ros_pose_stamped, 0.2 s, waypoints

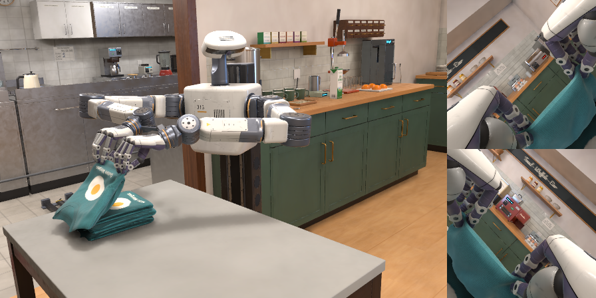R 629 -109 982, 59 -14 -79, 80 0 60, 1, tips 16 38 124, 21 53 126, 3 55 125, -12 47 121, -28 49 109. L 682 13 982, 51 -33 -79, -54 59 -60, 2, tips 17 -37 124, 22 -53 127, 5 -54 126, -13 -47 122, -28 -49 109. Base. Camera 1559 809 1313, -86 -46 -24, -46 89 -4
right_pose: {position: {x: 0.6292, y: -0.1093, z: 0.9817}, orientation: {x: 0.685, y: 0.653, z: 0.174, w: 0.271}}
right_gripper: {position: 0.0010}
right_thumb: {thumb_x: 0.0156, thumb_y: 0.0377, thumb_z: 0.1244}
right_index: {index_x: 0.0213, index_y: 0.0528, index_z: 0.1264}
right_middle: {middle_x: 0.0029, middle_y: 0.0545, middle_z: 0.1248}
right_ring: {ring_x: -0.0125, ring_y: 0.0469, ring_z: 0.1213}
right_little: {little_x: -0.0275, little_y: 0.0489, little_z: 0.1095}
left_pose: {position: {x: 0.6823, y: 0.0125, z: 0.9820}, orientation: {x: -0.366, y: 0.874, z: -0.266, w: 0.179}}
left_gripper: {position: 0.0017}
left_thumb: {thumb_x: 0.0166, thumb_y: -0.0372, thumb_z: 0.1243}
left_index: {index_x: 0.0224, index_y: -0.0533, index_z: 0.1266}
left_middle: {middle_x: 0.0054, middle_y: -0.0545, middle_z: 0.1260}
left_ring: {ring_x: -0.0126, ring_y: -0.0471, ring_z: 0.1219}
left_little: {little_x: -0.0280, little_y: -0.0486, little_z: 0.1093}
base: {forward: 0.0000, left: 0.0000, turn_left: 0.000}

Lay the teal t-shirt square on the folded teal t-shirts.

right_pose: {position: {x: 0.6177, y: -0.1041, z: 0.9686}, orientation: {x: 0.687, y: 0.655, z: 0.168, w: 0.266}}
right_gripper: {position: 0.0000}
right_thumb: {thumb_x: 0.0214, thumb_y: 0.0804, thumb_z: 0.0993}
right_index: {index_x: 0.0177, index_y: 0.0247, index_z: 0.1116}
right_middle: {middle_x: 0.0044, middle_y: 0.0452, middle_z: 0.1199}
right_ring: {ring_x: -0.0124, ring_y: 0.0472, ring_z: 0.1212}
right_little: {little_x: -0.0277, little_y: 0.0494, little_z: 0.1091}
left_pose: {position: {x: 0.6706, y: 0.0171, z: 0.9685}, orientation: {x: -0.366, y: 0.876, z: -0.261, w: 0.175}}
left_gripper: {position: 0.0000}
left_thumb: {thumb_x: 0.0214, thumb_y: -0.0788, thumb_z: 0.0998}
left_index: {index_x: 0.0174, index_y: -0.0244, index_z: 0.1118}
left_middle: {middle_x: 0.0050, middle_y: -0.0412, middle_z: 0.1187}
left_ring: {ring_x: -0.0125, ring_y: -0.0472, ring_z: 0.1218}
left_little: {little_x: -0.0279, little_y: -0.0494, little_z: 0.1092}
